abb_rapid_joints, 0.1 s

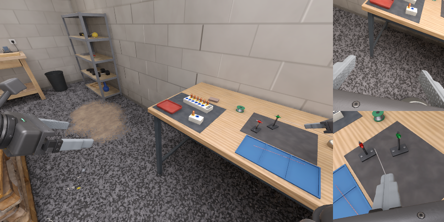R joints 66 115 -77 85 -34 23 -99, 334 -808 958, 73 -8 -67, -8 -100 4, 0. L joints 109 43 -71 134 -65 -2 -45, 472 95 1101, 45 -62 -64, -82 -57 -2, 110. Torso joints 628. Base. Camera 133 -33 1345, 78 -31 -54, -37 -93 0
T_ROB_R: MoveAbsJ [65.7,115.4,-76.7,85.4,-33.7,23.3,-99.5], vmax, fine, tool0;
T_ROB_R: g_MoveTo 0.0;
T_ROB_L: MoveAbsJ [109.4,43.2,-71.0,134.1,-65.2,-1.9,-45.3], vmax, fine, tool0;
T_ROB_L: g_MoveTo 110.0;
Set_torso [627.9];
Set_base [0.0,0.0,0.0];

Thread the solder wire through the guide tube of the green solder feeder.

T_ROB_R: MoveAbsJ [62.6,111.3,-74.0,75.8,-35.5,23.7,-100.4], vmax, fine, tool0;
T_ROB_R: g_MoveTo 0.3;
T_ROB_L: MoveAbsJ [109.3,43.2,-71.1,134.1,-65.1,-1.9,-45.3], vmax, fine, tool0;
Set_base [0.2,0.0,0.0];
